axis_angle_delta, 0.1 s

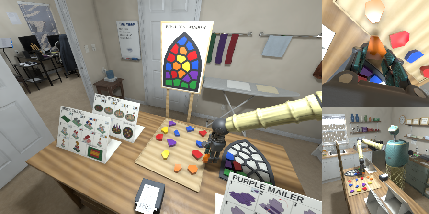R 625 -296 960, 0 1 -100, 100 1 0, 47. Base. Head 0 33. Camera 139 -1 1627, 83 0 -55, 0 -100 0

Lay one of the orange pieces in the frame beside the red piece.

position: -0.6 -6.4 0.1; rotation: -0.05 0.00 1.00 9.0; gripper: 3.6
base: 0.0 0.0 0.0
head: 0.1 0.0
